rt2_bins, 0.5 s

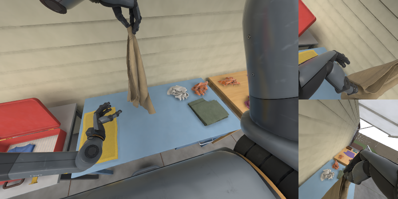R 591 -66 1557, 27 -24 -93, 5 -96 26, 0, tips 16 40 123, 24 49 124, 6 52 124, -13 48 121. L 443 92 1251, 63 -76 -17, -75 -65 15, 70, tips 17 -4 124, 28 -90 125, 6 -90 124, -16 -90 121. Base. Head -14 52. Camera 124 -18 1684, 60 -15 -78, -25 -97 0

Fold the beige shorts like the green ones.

0 128 128 128 128 128 128 255 128 128 128 128 128 128 128 128 128 128 128 128 120 85 135 129 128 191 69 128 128 128 128 128 128 128 128 128 128 128 128 128 128 128 128 128
